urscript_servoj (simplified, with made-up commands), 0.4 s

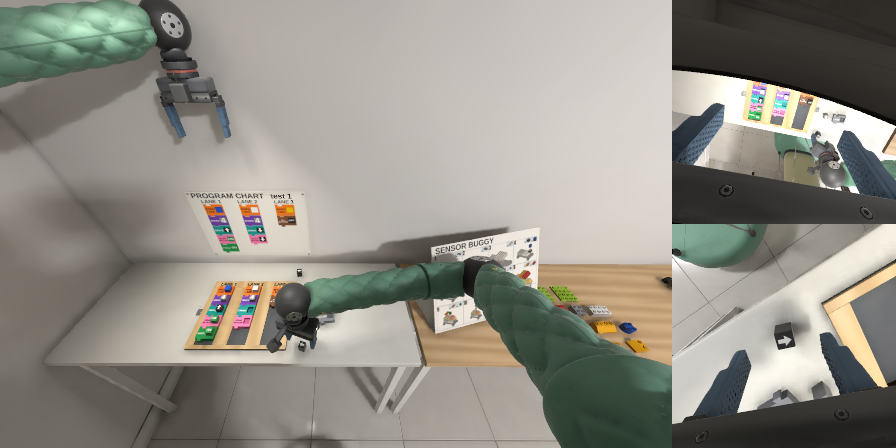R joints 59 20 -94 122 -123 93 121, 452 108 63, 0 0 -100, 32 95 0, 68. L joints 121 55 -105 100 109 -98 44, 756 351 575, 0 0 -100, 0 -100 0, 110. Torso joints 750. Camera 149 4 760, 78 0 -63, 0 -100 0
right: servoj([1.0359, 0.3439, -1.6484, 2.1206, -2.1438, 1.6148, 2.1087])
right: rq_move(97)
left: servoj([2.1174, 0.9609, -1.8260, 1.7470, 1.9018, -1.7092, 0.7699])
left: rq_move(0)
set_torso([0.750])

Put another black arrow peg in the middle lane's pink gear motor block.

right: servoj([1.0266, 0.3419, -1.6595, 2.1088, -2.1647, 1.6059, 2.1058])
right: rq_move(186)
